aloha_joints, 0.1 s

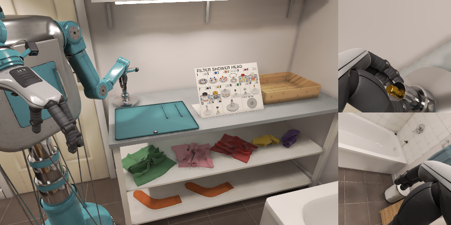R joints 66 32 -34 107 43 -109 39, 524 -217 1229, 0 0 -100, 100 0 0, 96, tips 15 -12 123, 21 106 124, 4 106 125. L joints 7 11 96 99 -32 -83 45, -58 666 912, -1 1 -100, 82 -57 -1, 26, tips 15 -27 124, 25 -68 125, 7 -68 125. Torso joints 431. Base. Camera 898 -427 1465, -43 77 -47, 88 48 -3
[0.116, 0.185, 1.675, 1.731, -0.563, -1.447, 0.782, 0.27, 0.015, -0.027, 0.124, 0.025, -0.068, 0.125, 0.007, -0.068, 0.125, 1.159, 0.561, -0.586, 1.859, 0.749, -1.898, 0.687, 1.00, 0.015, -0.012, 0.123, 0.021, 0.106, 0.124, 0.004, 0.106, 0.125, 0.431, 0.000, 0.000, 0.000]

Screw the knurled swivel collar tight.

[-0.074, 0.080, 1.677, 1.823, -0.125, -1.305, 0.385, 0.11, 0.018, -0.054, 0.115, 0.022, -0.052, 0.121, 0.006, -0.053, 0.119, 1.162, 0.559, -0.587, 1.857, 0.749, -1.899, 0.688, 1.00, 0.015, -0.012, 0.123, 0.021, 0.106, 0.124, 0.004, 0.106, 0.125, 0.430, 0.000, 0.000, 0.000]
